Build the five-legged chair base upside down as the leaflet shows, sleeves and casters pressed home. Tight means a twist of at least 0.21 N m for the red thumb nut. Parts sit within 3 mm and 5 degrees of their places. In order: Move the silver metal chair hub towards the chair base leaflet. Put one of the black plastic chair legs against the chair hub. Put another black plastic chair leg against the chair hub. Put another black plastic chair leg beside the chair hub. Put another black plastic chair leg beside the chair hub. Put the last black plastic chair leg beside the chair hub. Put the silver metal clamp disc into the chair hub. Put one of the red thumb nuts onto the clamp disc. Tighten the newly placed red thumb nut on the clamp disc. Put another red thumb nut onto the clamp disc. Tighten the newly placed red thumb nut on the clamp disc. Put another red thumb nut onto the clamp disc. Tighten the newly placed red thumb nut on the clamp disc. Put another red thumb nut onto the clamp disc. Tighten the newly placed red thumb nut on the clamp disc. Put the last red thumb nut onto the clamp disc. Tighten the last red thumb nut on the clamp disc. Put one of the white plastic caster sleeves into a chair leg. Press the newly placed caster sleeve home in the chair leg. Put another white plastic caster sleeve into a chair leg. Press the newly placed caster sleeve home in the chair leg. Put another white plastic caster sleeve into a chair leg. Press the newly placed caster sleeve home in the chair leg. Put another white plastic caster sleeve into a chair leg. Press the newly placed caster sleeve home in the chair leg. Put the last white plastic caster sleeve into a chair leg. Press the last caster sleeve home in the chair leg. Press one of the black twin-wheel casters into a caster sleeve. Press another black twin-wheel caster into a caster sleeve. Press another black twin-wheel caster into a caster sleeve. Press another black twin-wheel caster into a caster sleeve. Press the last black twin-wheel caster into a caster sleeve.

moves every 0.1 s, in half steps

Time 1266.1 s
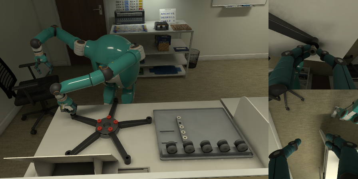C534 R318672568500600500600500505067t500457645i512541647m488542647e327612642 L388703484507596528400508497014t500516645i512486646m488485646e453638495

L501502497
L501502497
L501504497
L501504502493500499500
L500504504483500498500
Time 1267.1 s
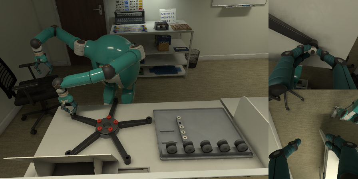C534 R318672568500600500600500505067t500457645i512541647m488542647e327612642 L388703485508599507400508495014t500517645i512486646m488485646e456634493

L501514506491500500500
L502516504
L502514504499500498500
hold
hold
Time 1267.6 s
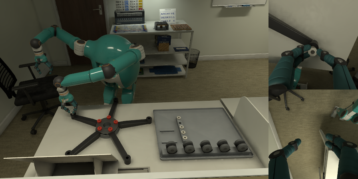C534 R318672568500600500600500505067t500457645i512541647m488542647e327612642 L388703485508600503401508494014t500517645i512486646m488485646e456633493

L502500504
L502486504
L501480502
L500476500
L500486500
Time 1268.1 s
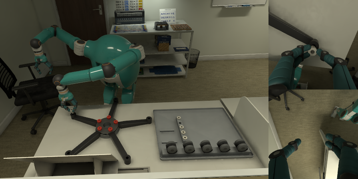C534 R318672568500600500600500505067t500457645i512541647m488542647e327612642 L388700486509600503401509494014t500516645i512486646m488485646e457631493

hold
hold
hold
hold
L501500497508500502500
L502500495517500507500
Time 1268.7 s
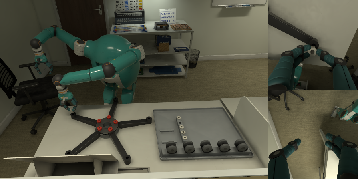C534 R318672568500600500600500505067t500457645i512541647m488542647e327612642 L388699485507599507400508495014t500516645i512486646m488485646e457631492

L501500490523500508500
L502500492523500508500
L502500495517500507500
L501502497511498503500
hold
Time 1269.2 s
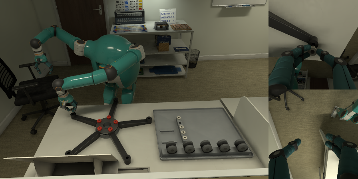C534 R318672568500600500600500505067t500457645i512541647m488542647e327612642 L389699484502597523400503495014t500516645i512486646m488485646e459635491

hold
hold
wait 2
L499510498502502499500
L499518498
L500518500
